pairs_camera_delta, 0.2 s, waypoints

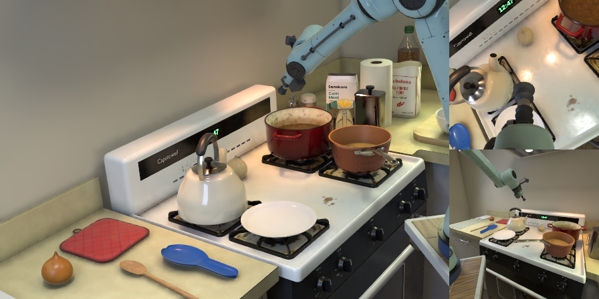R 155 -158 1766, -32 51 80, 87 -17 46, 40. Camera 862, -8 -92 -37

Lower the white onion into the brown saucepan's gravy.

position x=-23 y=+19 z=+44 rotation rx=+3.6 ry=+0.8 rz=+1.2
